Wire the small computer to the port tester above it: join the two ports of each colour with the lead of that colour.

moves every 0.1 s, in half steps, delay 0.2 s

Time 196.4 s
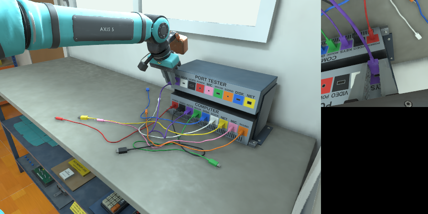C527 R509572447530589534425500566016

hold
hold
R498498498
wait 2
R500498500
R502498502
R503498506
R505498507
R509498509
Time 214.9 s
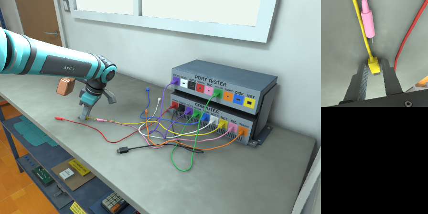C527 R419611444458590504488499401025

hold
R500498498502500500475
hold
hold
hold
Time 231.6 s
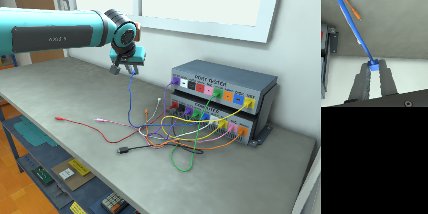C527 R473561442512576564402500519016

R576484344498526500500
R599486355498528500500
R615490367498528500500
R634494382498528498500
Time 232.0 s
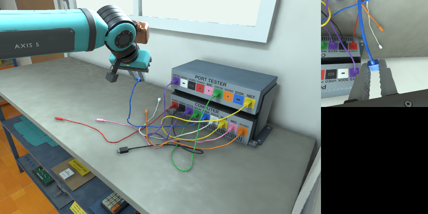C527 R485559416521576562405499532016

R646500397500528498500
R658506415500528498500
R667512436500528498500
R672520463498526498500
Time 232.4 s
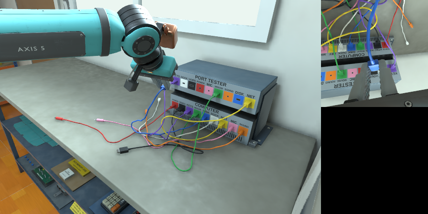C527 R507558399530576558412499547016

R672526491498524498500
R667534515500522498500
R657538534500520498500
R634542541500516498500
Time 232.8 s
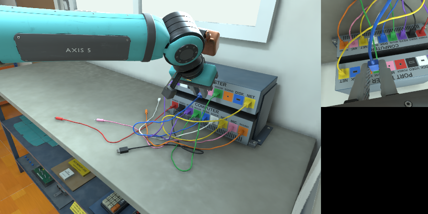C527 R538563396539576553420500560016

R609540544500512498500
R578536540
R552530533
R528518522
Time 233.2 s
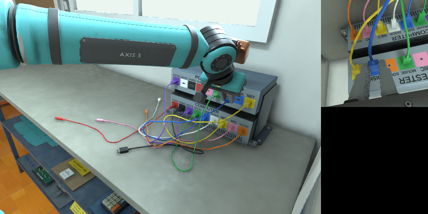C527 R555569402542576550424500564016

hold
hold
hold
hold
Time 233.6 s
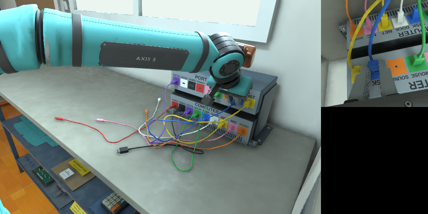C527 R558572405543575550424500565016

hold
hold
R496498501
hold
R494498501
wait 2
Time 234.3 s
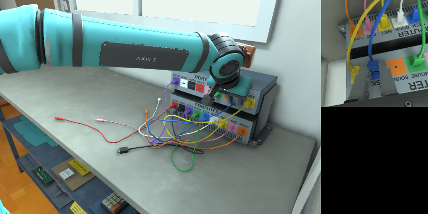C527 R558572405543575550424500565016

hold
R500498502
R502498502
R503498504
R505496507
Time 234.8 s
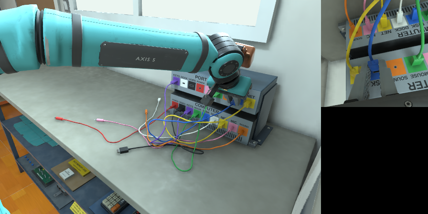C527 R558572406543575550424500565016

R507496511
R508496513
R507498511
hold
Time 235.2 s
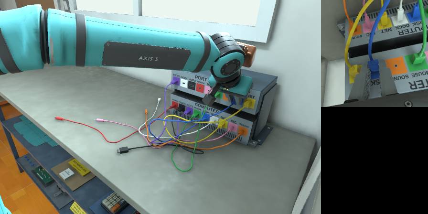C527 R560572407542576550424500565016

hold
hold
R503498506
R507498511
R508498513
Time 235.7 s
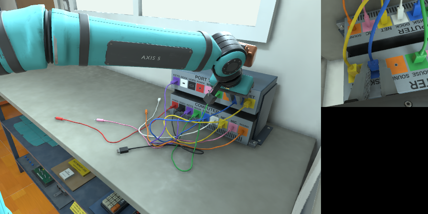C527 R560572408542576550424500565016

R510498515
hold
R507498511502500498500
hold
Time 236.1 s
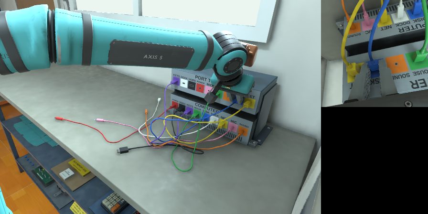C527 R561572408542576549424500565016

hold
R503498506
R498498502
R496498500
hold
R496498500
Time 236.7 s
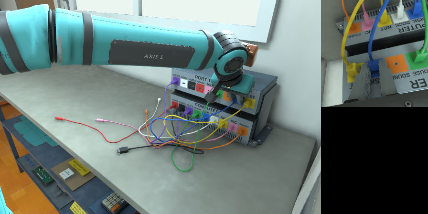C527 R561572408542576549424500565016

hold
hold
R496498500500500500510
R496498500500500500509
hold
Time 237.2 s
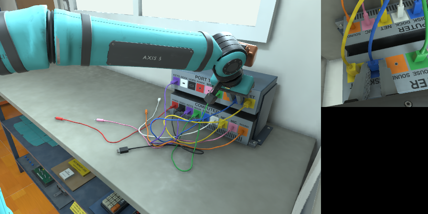C527 R561572408543575550424500565016

hold
R488482497
R477456493498498502500
R451430504493492505500
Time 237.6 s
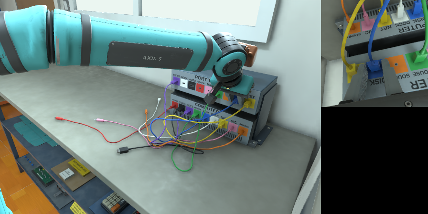C527 R560571408542576550424500565025

R420418530487482510500
R395426564480474514496
R382444592476470517500
R374464607476472515500
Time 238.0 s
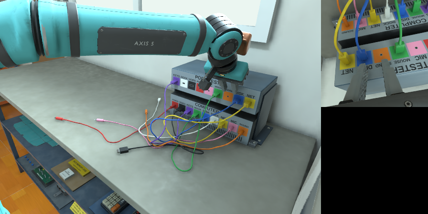C527 R550561412535580548419500559021

R369478613480476512500
R361486610489482509500
R358490605496490503500
R354496601
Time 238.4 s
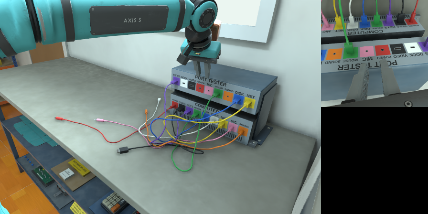C527 R529556429523588542412501547021

R353506597504498499500
R356528591506492499500
R363556584506482499500
R380592570502468502500
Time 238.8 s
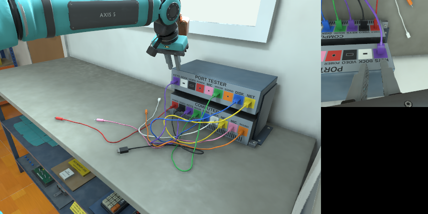C527 R502558447522587544410501544021

R403626554496454503500
R427648539491444505500
R446658528489442505500
R459646519492450503500
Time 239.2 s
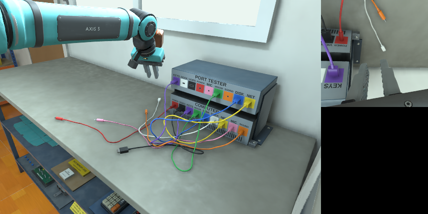C527 R488575455512588545403501524021

R472624511494464501500
R483586504496478501500
R492546501
R496518500
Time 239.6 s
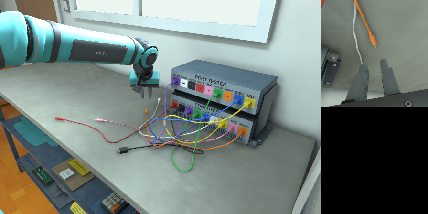C527 R483596458501590543400500500021

R498504500500498500500
hold
hold
R500520500500496500500
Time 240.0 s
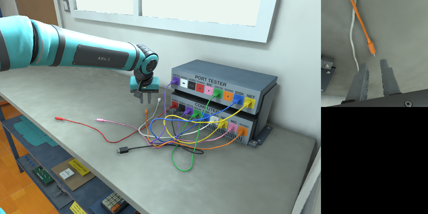C527 R482599458499591542400500498021

R502542502500490500500
R502556502
R500558500
R498546498
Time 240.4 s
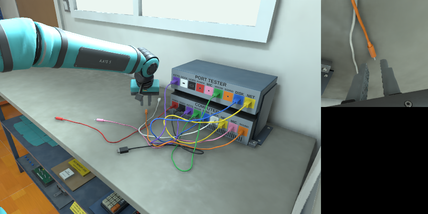C527 R483605459498591542400500494021

R498534498
R498520498
hold
hold
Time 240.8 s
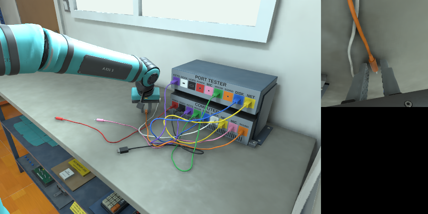C527 R483612459497591542400500494021

hold
R500498500500500500479
hold
hold
R498498498
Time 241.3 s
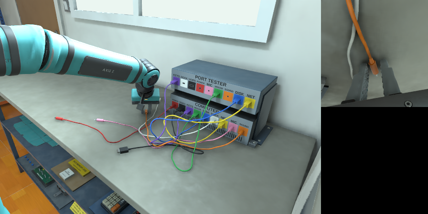C527 R483612459497591542400500494010

R498492498
R498484498
R500470498
R500456498
R500446498
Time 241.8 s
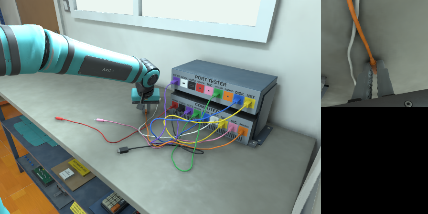C527 R483611459497591542400500494009

R498444498
R498454500
R498472500
hold
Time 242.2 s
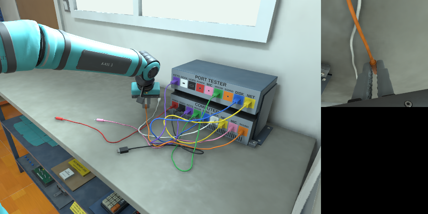C527 R483603459497591542400500494009

hold
R498496498
hold
hold
hold
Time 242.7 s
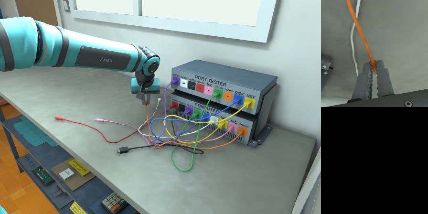C527 R483600459497591542400500494009

R500498498
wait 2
R497468494
R493434489500504500500
R484394480500510500500
R479370471500516500500
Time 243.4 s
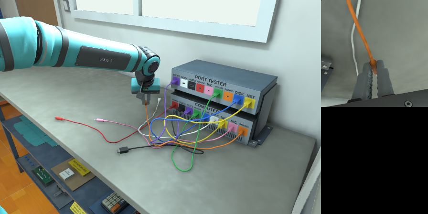C527 R483598458497591542400500494009

R479358455500520500500
R485356440500524500500
R502370416500526500500
R519386394500530500500
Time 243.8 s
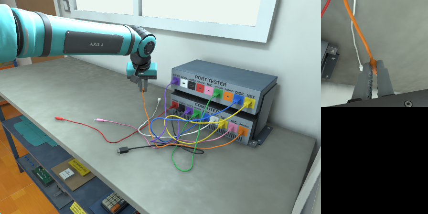C527 R480578453501591542400500503009

R540410376500530498500
R557430368500532498500
R577450369500532500500
R594464373500532500500
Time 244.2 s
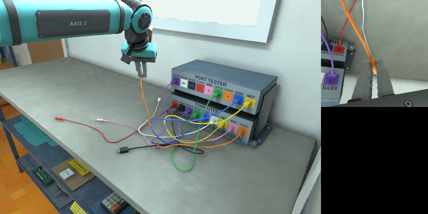C527 R484560436508590542402500519009

R611478383498532500500
R626490393498534498500
R636502408498534498500
R645514419498532498500
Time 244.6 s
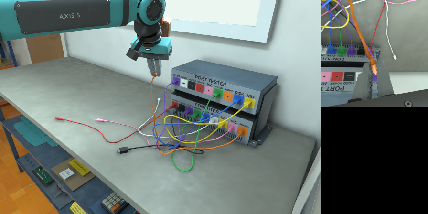C527 R499554416515590540407499537009

R651528438498532500500
R650540458498530500500
R643556486498528498500
R628566510500522498500
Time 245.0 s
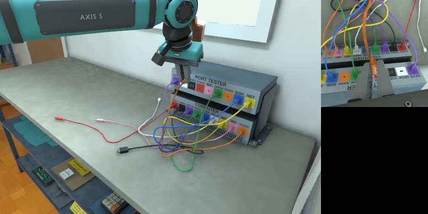C527 R523556404522591536415499553009

R603566527500516498500
R582562536500512498500
R558548535
R537536529
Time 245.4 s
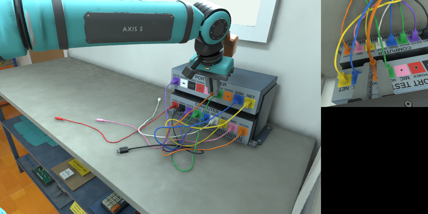C527 R544566405526591533423499563009

R520520519
hold
hold
hold
